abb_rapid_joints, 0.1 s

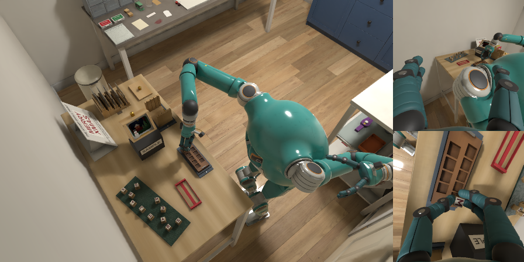R joints 103 78 -58 128 -83 78 -145, 438 -137 70, 20 26 -95, 72 62 32, 8, tips 0 -14 145, 12 8 144, -12 14 147. L joints -44 -4 133 129 4 92 -126, 0 302 311, 94 -32 -9, -32 -95 -2, 126, tips 0 75 145, 12 -74 147, -12 -74 147. Torso joints 404. Base. Camera 586 529 1245, -16 -53 -84, -94 33 -3
T_ROB_R: MoveAbsJ [102.8,77.9,-58.4,127.9,-83.1,78.2,-145.3], vmax, fine, tool0;
T_ROB_R: g_MoveTo 8.1;
T_ROB_R: Set_thumb [0.0,-14.0,144.8];
T_ROB_R: Set_index [11.5,8.1,144.3];
T_ROB_R: Set_middle [-11.5,14.3,146.9];
T_ROB_L: MoveAbsJ [-43.6,-4.2,133.2,128.6,4.5,91.8,-126.2], vmax, fine, tool0;
T_ROB_L: g_MoveTo 126.1;
T_ROB_L: Set_thumb [0.0,75.1,145.5];
T_ROB_L: Set_index [11.5,-74.1,146.5];
T_ROB_L: Set_middle [-11.5,-74.1,146.5];
Set_torso [403.6];
Set_base [0.0,0.0,0.0];

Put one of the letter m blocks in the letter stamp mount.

T_ROB_R: MoveAbsJ [102.4,78.1,-58.3,128.2,-83.4,77.7,-145.8], vmax, fine, tool0;
T_ROB_R: g_MoveTo 0.0;
T_ROB_R: Set_thumb [0.0,-7.9,142.1];
T_ROB_R: Set_index [11.5,7.9,144.4];
T_ROB_R: Set_middle [-11.5,4.4,143.5];
Set_base [0.1,-0.2,0.0];
